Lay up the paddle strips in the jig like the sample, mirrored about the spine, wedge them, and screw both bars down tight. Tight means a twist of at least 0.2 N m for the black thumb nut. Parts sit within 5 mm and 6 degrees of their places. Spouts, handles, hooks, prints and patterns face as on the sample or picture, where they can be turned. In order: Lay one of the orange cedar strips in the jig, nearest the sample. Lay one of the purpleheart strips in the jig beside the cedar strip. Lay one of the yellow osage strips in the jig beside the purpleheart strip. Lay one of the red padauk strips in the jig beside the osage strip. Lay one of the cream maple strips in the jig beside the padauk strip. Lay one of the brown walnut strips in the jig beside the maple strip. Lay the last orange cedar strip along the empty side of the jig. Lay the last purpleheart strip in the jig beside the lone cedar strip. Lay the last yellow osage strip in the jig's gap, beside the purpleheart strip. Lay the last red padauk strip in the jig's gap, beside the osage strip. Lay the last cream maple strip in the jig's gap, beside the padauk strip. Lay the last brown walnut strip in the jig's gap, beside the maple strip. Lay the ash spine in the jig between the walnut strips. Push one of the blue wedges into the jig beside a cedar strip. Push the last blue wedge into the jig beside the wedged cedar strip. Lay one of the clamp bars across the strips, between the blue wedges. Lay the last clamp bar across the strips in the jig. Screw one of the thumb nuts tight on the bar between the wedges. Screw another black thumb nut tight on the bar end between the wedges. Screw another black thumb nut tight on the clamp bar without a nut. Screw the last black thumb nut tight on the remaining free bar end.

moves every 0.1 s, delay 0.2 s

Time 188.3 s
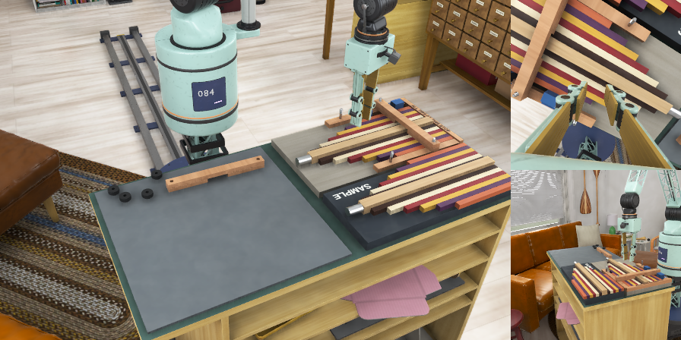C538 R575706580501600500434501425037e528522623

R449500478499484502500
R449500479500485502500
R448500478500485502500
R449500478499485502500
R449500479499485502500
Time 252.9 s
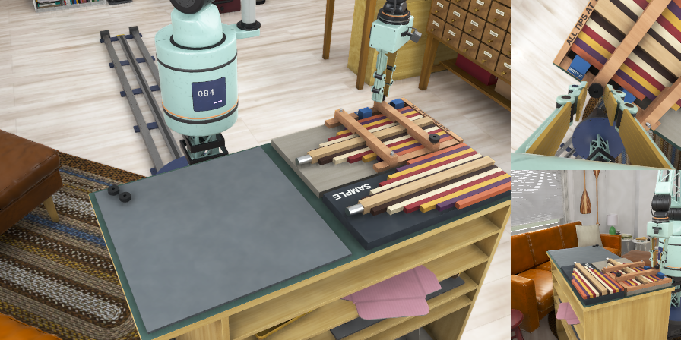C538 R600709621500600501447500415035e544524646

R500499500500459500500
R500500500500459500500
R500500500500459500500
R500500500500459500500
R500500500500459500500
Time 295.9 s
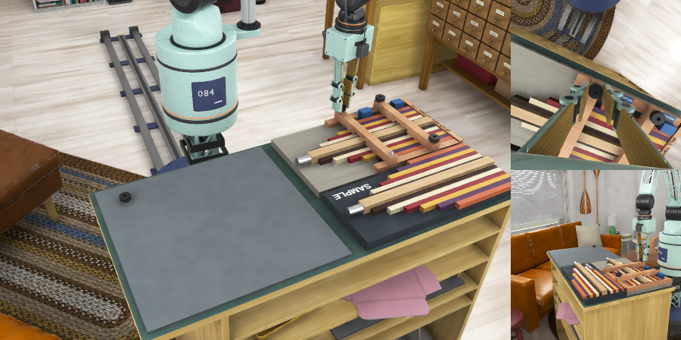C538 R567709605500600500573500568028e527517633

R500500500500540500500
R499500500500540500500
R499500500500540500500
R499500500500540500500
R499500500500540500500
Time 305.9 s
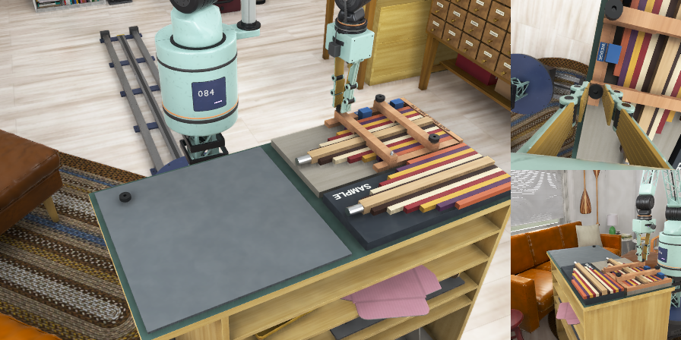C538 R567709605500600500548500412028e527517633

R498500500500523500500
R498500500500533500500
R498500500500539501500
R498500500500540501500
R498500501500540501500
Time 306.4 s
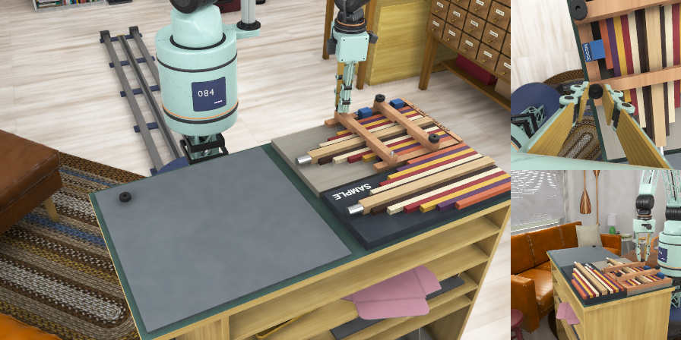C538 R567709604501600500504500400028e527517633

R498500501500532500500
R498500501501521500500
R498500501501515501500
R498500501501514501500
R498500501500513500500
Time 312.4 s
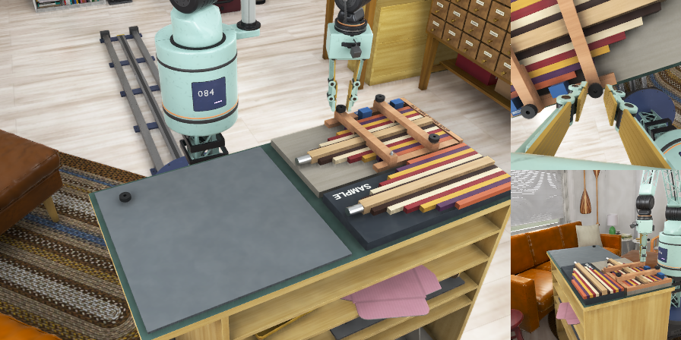C538 R567709605500600500400500493035e527517633

R500500500500459500500
R500500500500459500500
R500500500500460500500
R500500500500460500500
R500500500500460500500
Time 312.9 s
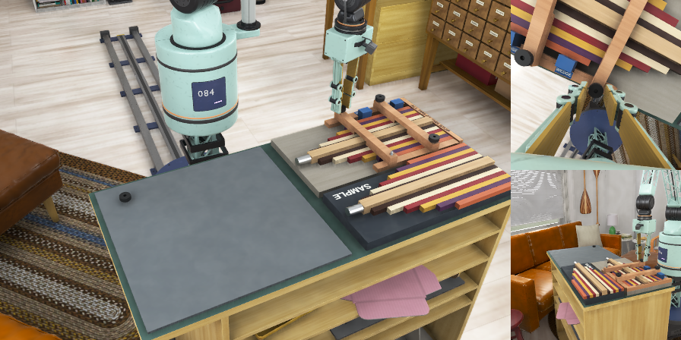C538 R567709605500600500433500426035e527517633

R500500500500460500500
R500500500500464500482
R500500500500477500500
R500500500500495500500
R500500500500517500500
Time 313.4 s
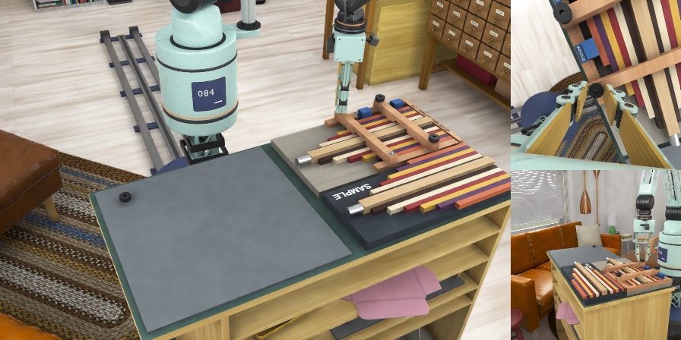C538 R567709605500600500497500400035e527517633

R500500500500534500500
R500500500500541500500
R500500500500541500500
R500500500500540500500
R500500500500530500500
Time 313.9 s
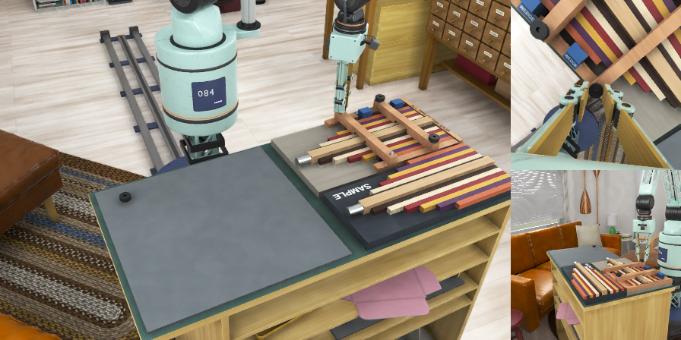C538 R567709605500600500453500412028e527517633

R500500500500520500500
R500500500500515500500
R500500500500513500500
R500500500500513500500
R500500500500514500500
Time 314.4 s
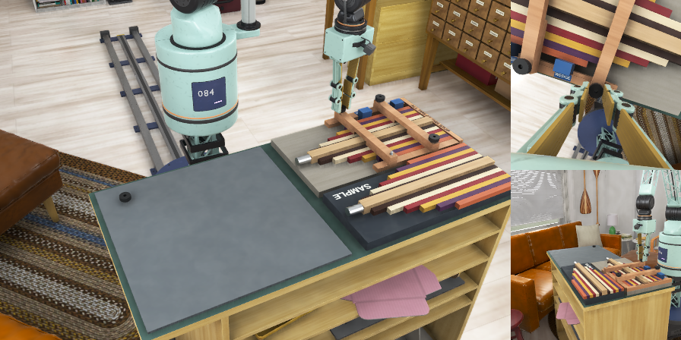C538 R567709605500600500419500442028e527517633

R500500500500514500500
R500500500500516500500
R500500500500526500500
R500500500500536500500
R500500500500500500500
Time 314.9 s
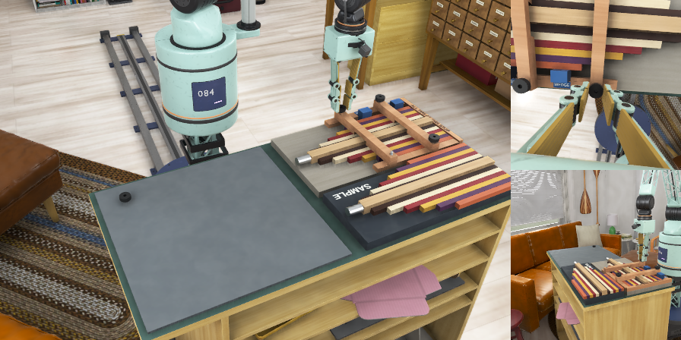C538 R567709605500600500406500467028e527517633

hold
hold
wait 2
R500500500500501500500
R500500500500511500500
R500500500500522500500
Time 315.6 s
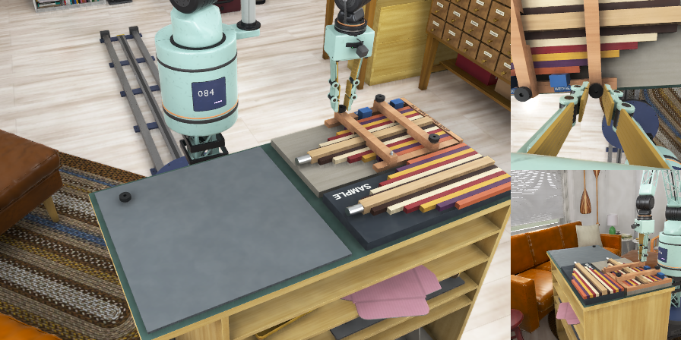C538 R567709605500600500403500474028e527517633

R500500500500518500500
hold
hold
R500500500500502500512
hold
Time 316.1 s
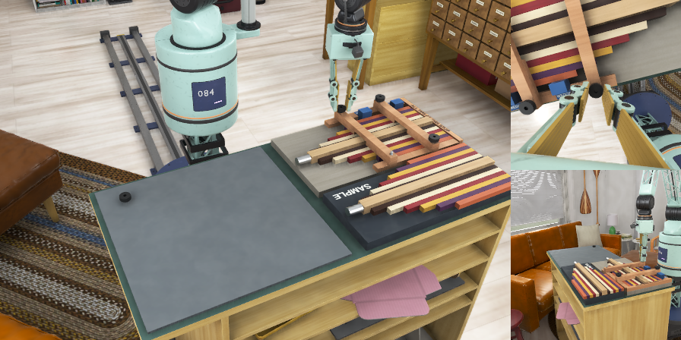C538 R567709605500600500400500494028e527517633

R500500500500501500500
hold
hold
hold
R499489499
R495479497
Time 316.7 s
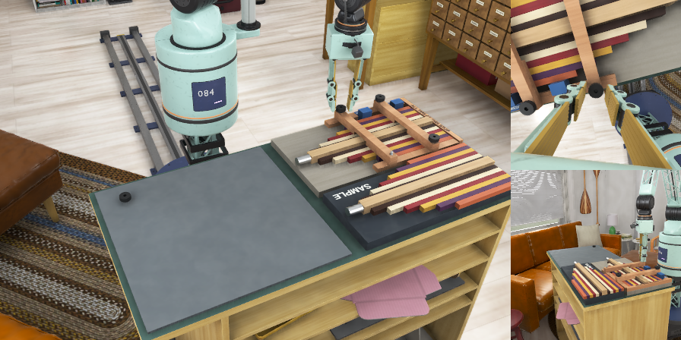C538 R567709605500600500400500495040e527517633

R480479489500495500500
R467488479500490500500
R457496474500488500500
R453499472500487500500
R451500471500486501500
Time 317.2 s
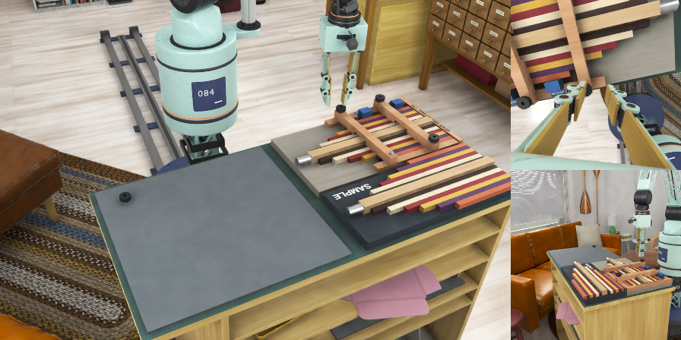C538 R559702600500600500401500487040e518512633

R451500471500486502500
R451500471499486502500
R451501471498486502500
R451501471498487502500
R451500471499486502500
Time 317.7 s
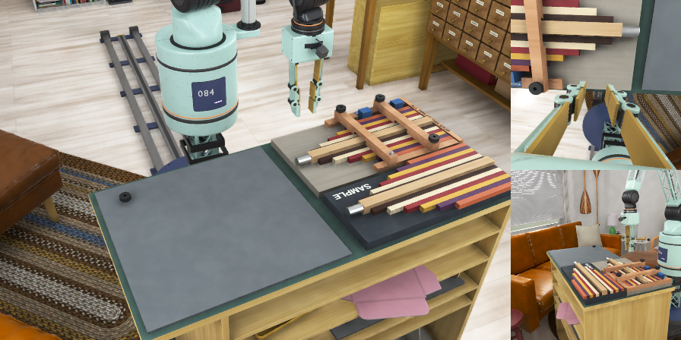C538 R534702585502600501407502463040e502509623

R451500471499486503500
R451500471498486503500
R451501470498486502500
R451501470499487502500
R452501471499487503500
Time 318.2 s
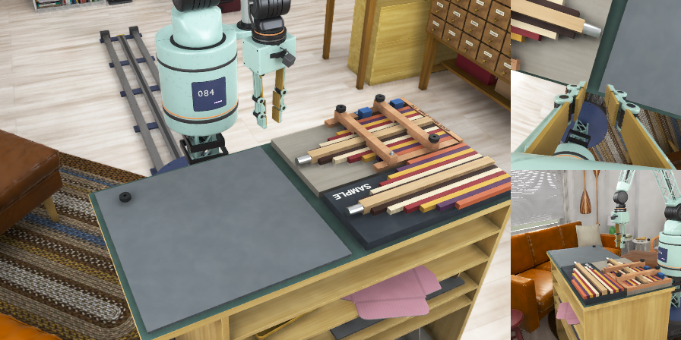C538 R508702570502600501420502440040e485509613

R451500471499486503500
R450500471498486503500
R451501470498486502500
R451501471499486502500
R451501471499486503500
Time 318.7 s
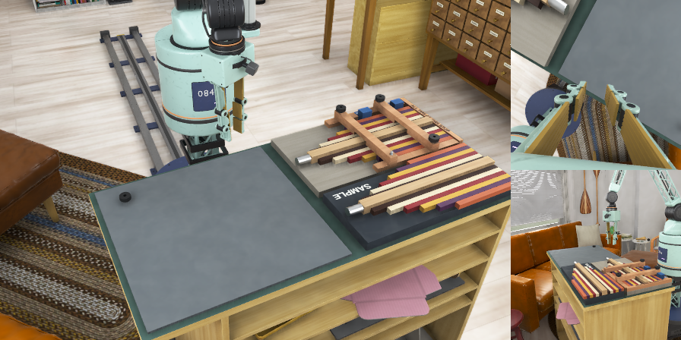C538 R482701555502600501437502422040e469511605

R452500471499487503500
R451500470498487502500
R450501470498486502500
R451501471499486503500
R451501471499486503500
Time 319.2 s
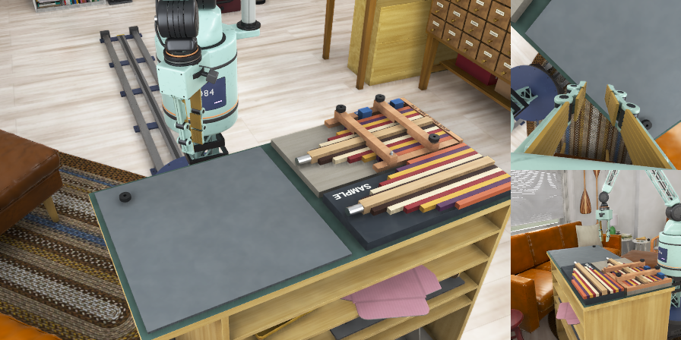C538 R456701540502600501459502409040e452514597

R451502470499486502500
R451504470499486502500
R453509471498486502500
R458520474498487502500
R464530478498487502500
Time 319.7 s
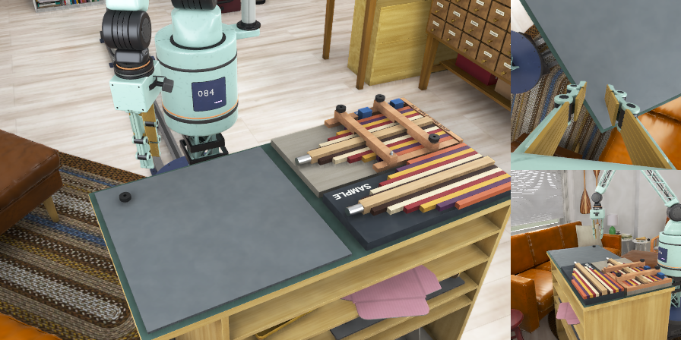C538 R430702525502600501484502401040e437520590

R478533486499490502500
R491527495499493502500
R498515499
R500506500
hold
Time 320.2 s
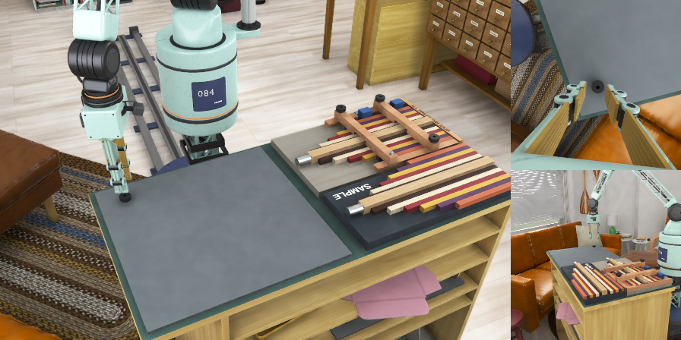C538 R414715516502600501504501400040e426532578

hold
hold
hold
R500508498
R501516497
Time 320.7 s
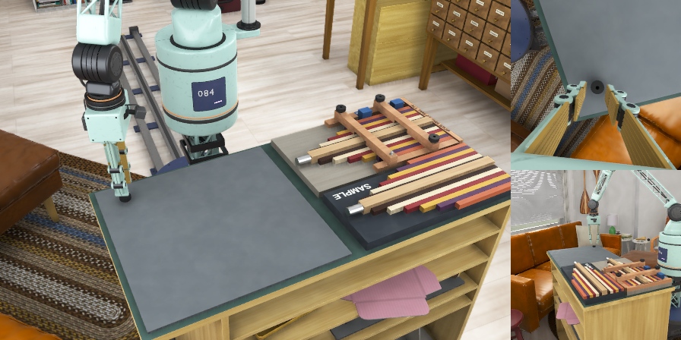C538 R414717516500600500505500400040e427532577

R501518497500500501500
R500512499499500501480
R500507500
R500504500
hold
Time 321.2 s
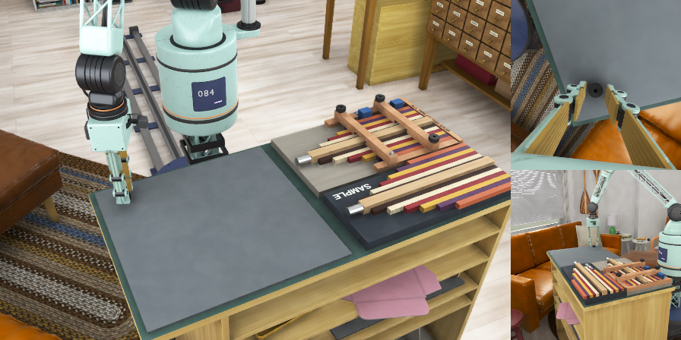C538 R415723515500600500505500400040e427536573

hold
hold
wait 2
R501488500500499500500
R503475501500498500500
R514463504500492500500
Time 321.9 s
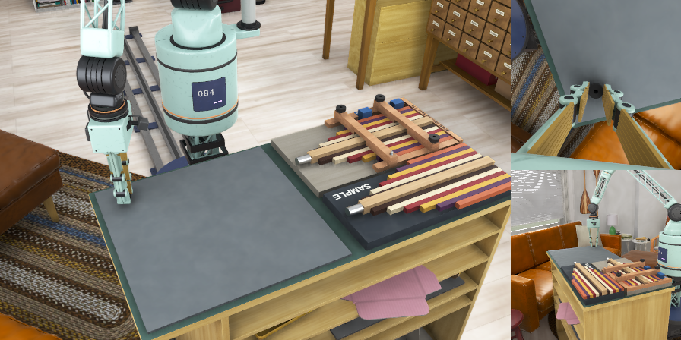C538 R415724515499600500505500400028e427537573

R528462506501485500500
R542469509501482500500
R549481511501482500500
R553492512501482499500
R555497512501482499500
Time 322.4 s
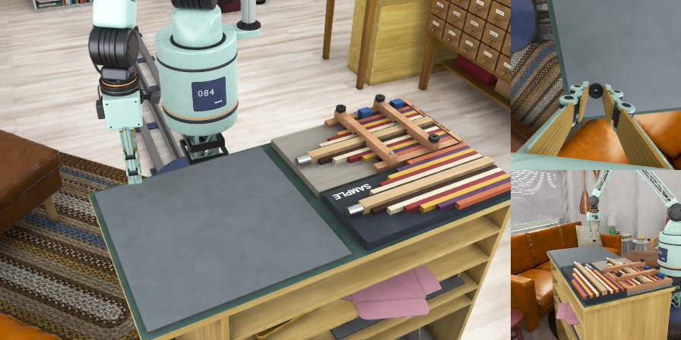C538 R426707517499600499524499403028e436525584

R555500511501482498500
R555501512502482498500
R555501512501482498500
R556501512501482498500
R556500513501482498500
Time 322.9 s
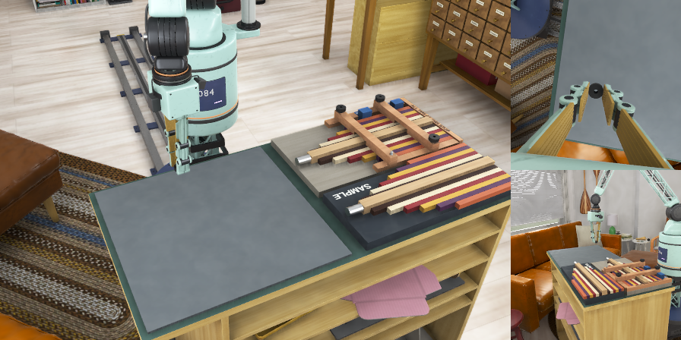C538 R454705523498600499554500416028e454521588

R556500513501481498500
R555501512501482498500
R555501512501482498500
R555501512501482498500
R555500512501482498500
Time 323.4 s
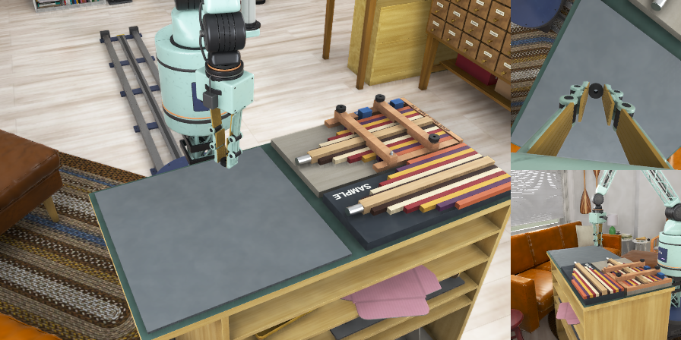C538 R484705529498600499579501439028e472520591

R555501512501482498500
R556501512501482498500
R556501512500482498500
R556500512500482498500
R555501512501482498500
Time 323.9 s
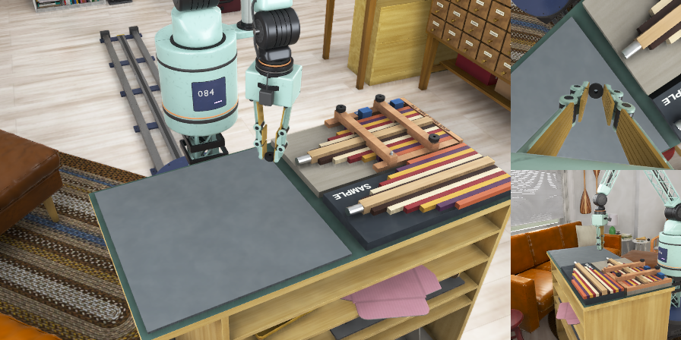C538 R513705535498600500595502469028e489522595

R556501512501481498500
R556502512501481498500
R556500512501482498500
R556500511501482498500
R556501512501482498500
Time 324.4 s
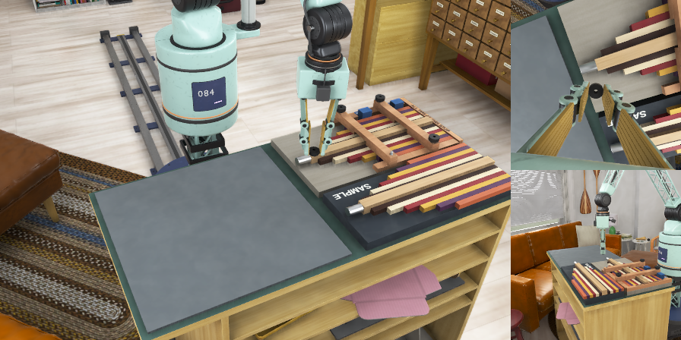C538 R543705541498600500600502503028e507525600

R556502512500482498500
R556501512500482498500
R556501512500482498500
R554501511500483498500
R543501509500487498500
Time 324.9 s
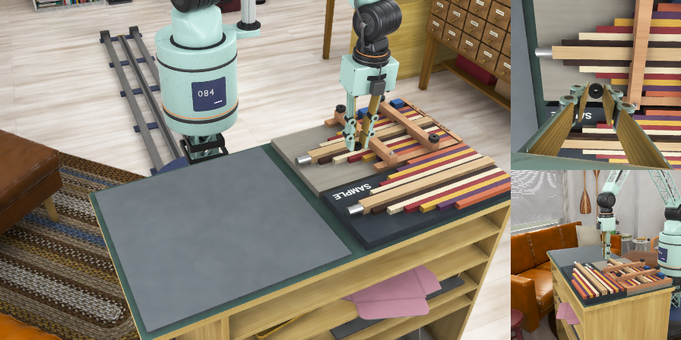C538 R573704547498600500593502536028e523530605

R529501506501491498500
R516501503501495498500
hold
hold
hold
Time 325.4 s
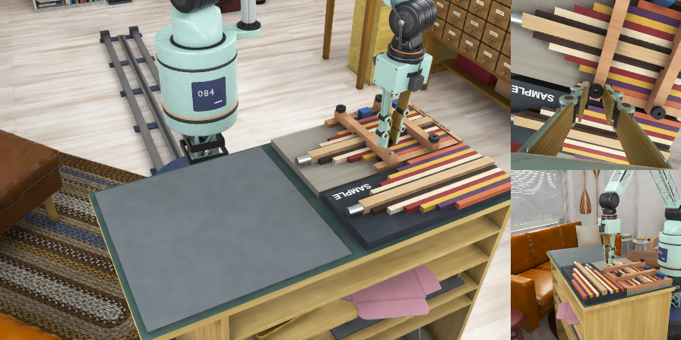C538 R592705551499600500583501555028e534535608

hold
hold
R505502493
R508504488
R507507490500501500500
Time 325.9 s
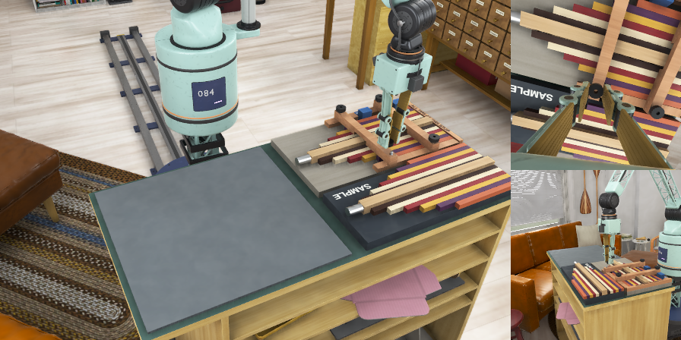C538 R592705551500600500583500555028e534535608

R504508495
R502507498
R500507499
R500505500
hold
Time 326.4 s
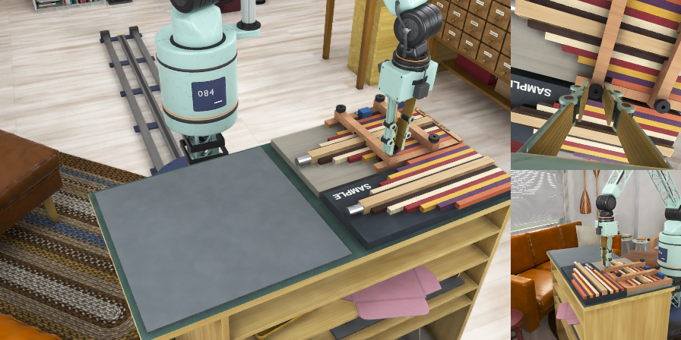C538 R595708547500600500584500554028e536539605

hold
R500502500500517500500
R500502500500535500500
R500502500500542500500
R500502500500542500500
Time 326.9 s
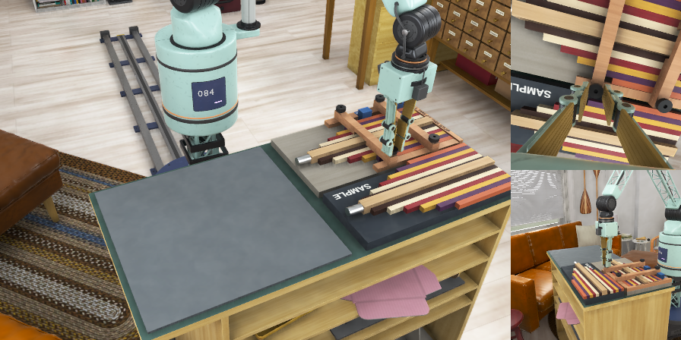C538 R595709547500600500589500546028e536539605

R500502500500542500500
R500502500499542500500
R500502500499542500500
R500502500500542500500
R500502500501542499500
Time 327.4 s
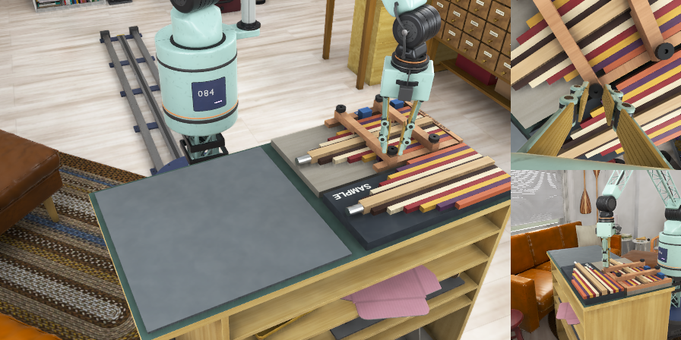C538 R595709547500600500596500471028e536539605

R500502500500542499500
R500502500500542500500
R501502500500543500500
R501502500500543500500
R501502500500542500500
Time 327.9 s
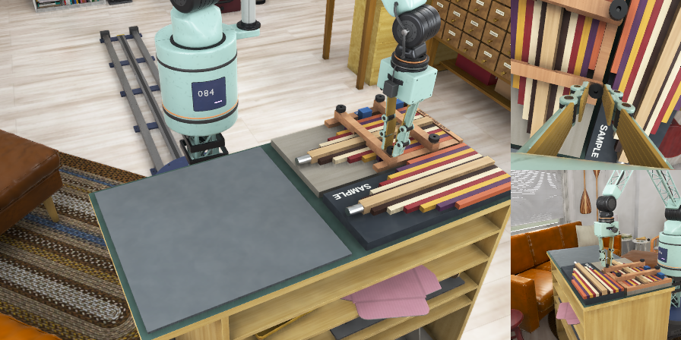C538 R595709547500600500548500412028e536539605

R500501499500542500500
R500501499499542499500
R501501499499542500500
R501501499500542500500
R501501499500542500500
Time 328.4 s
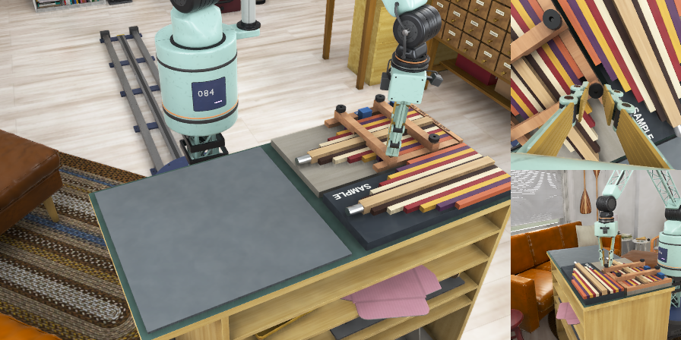C538 R595709547500600500471500404028e536539605

R500501499499542499500
R500501499499542499500
R500501499500542500500
R501501499500542500500
R500501499500542500500
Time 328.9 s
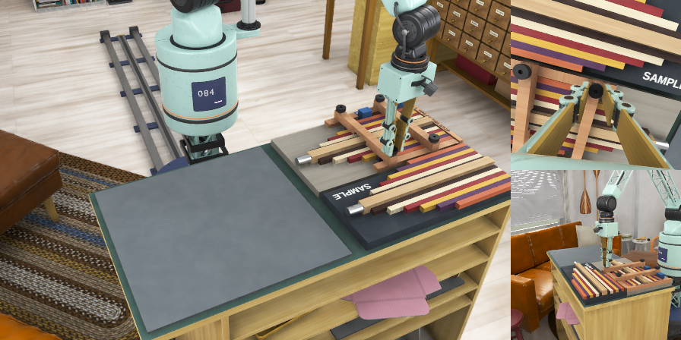C538 R595709548500600500412500452028e536539605

R500501499499542500500
R500501499499543500500
R500501499499543500500
R500500499500542500500
R500500499500542499500
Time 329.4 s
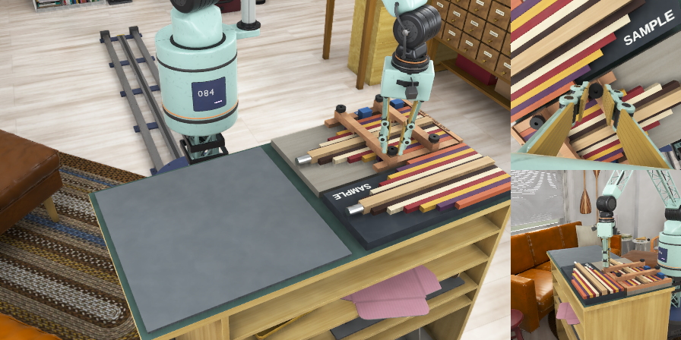C538 R595709548500600500404500528028e536539605

R500500499499542500500
R500500499499542500500
R500500499499542500500
R500500499500543499500
R500500499500542499500
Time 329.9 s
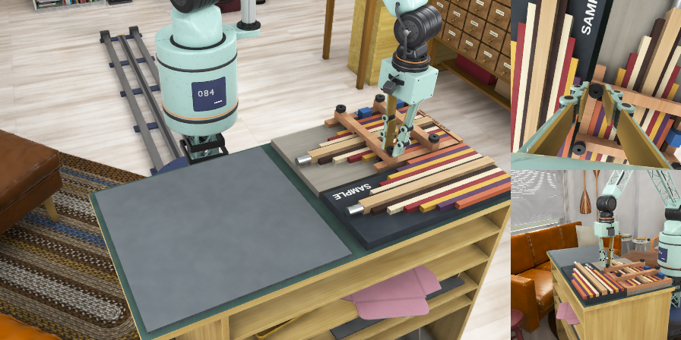C538 R595709547499600500451500587028e537540605

R500500499499542499500
R500500499499542500500
R500500499500542500500
R500500500500532500510
R500500500499515500506
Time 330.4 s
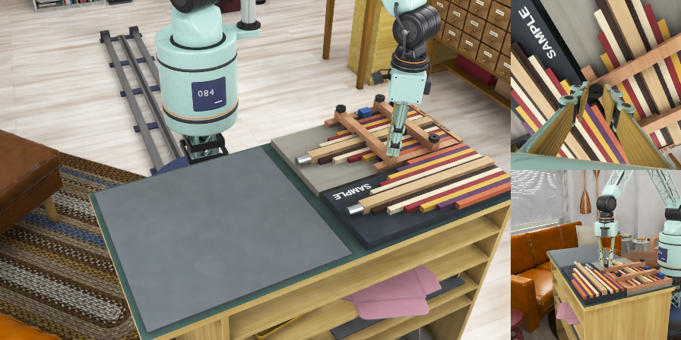C538 R595709547500600500528500596028e536540605

R500500500499494500500
R500500500500473500500
R500500500500461500500
R500500500500458500500
R500500500500459500500
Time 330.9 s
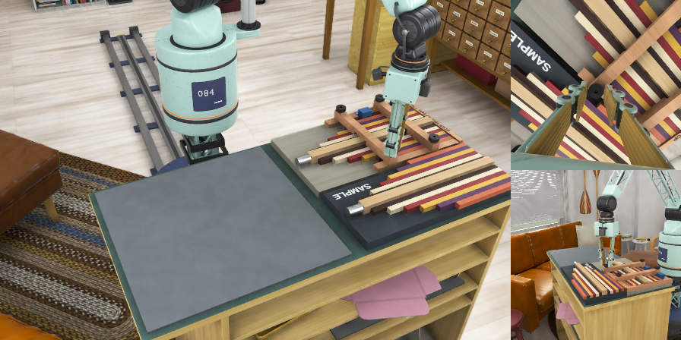C538 R595709547500600499539501592035e536539605

R500500500500459500500
R500500500500459501500
R500500500500459501500
R500500500500459500500
R499500500501459500500
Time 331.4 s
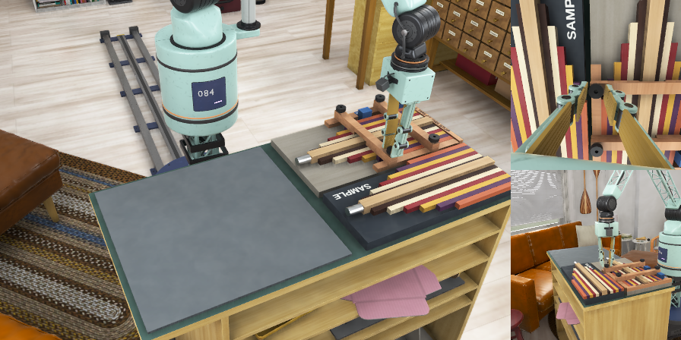C538 R595709547500600499463501593035e536539605

R500500500500459500500
R501500499500459500500
R500499500500459500500
R500500500500459500500
R500501500500459500500
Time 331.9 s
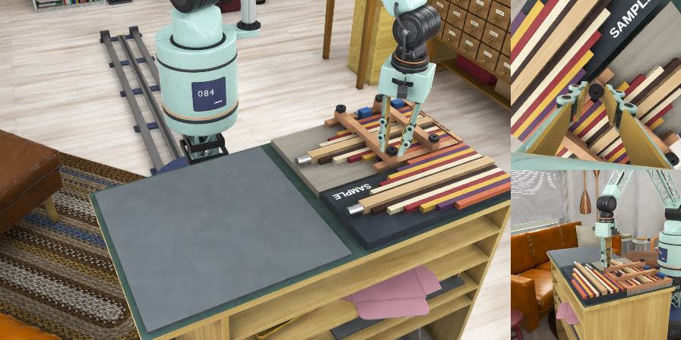C538 R595709547500600500408500540035e536539605

R500500500500459501500
R500500500500459501500
R500500500500459500500
R499500500500459500500
R500500500500459500500
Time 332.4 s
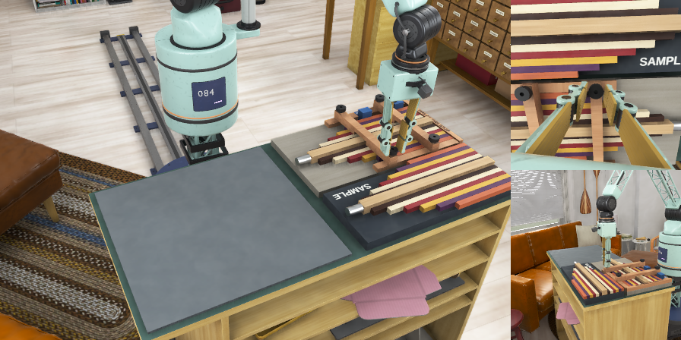C538 R595709547500600500406499465035e536539605

R500500500500459500500
R500500500500459500500
R500500500500459500500
R500500500500459501500
R500500500500459501500
